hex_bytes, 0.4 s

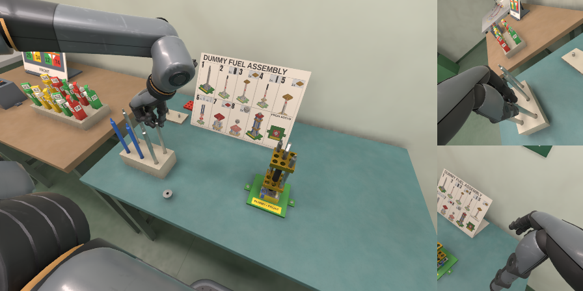R 409 133 242, -25 97 5, 22 0 98, 96, tips 17 -13 122, 29 106 123, 6 107 125, -18 107 121. L -183 358 425, 0 100 2, 95 1 -31, 4, tips 17 -35 124, 24 -56 126, 6 -55 126, -13 -40 67. Base. Head 22 47. Camera 563, 0 74 68, 100 0 0

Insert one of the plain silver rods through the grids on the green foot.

80080080080080080000080080080080080080080080080080080080080E7ED776800800800FFF8157307AE8098267D48008177D58007FF7CA800800800800800
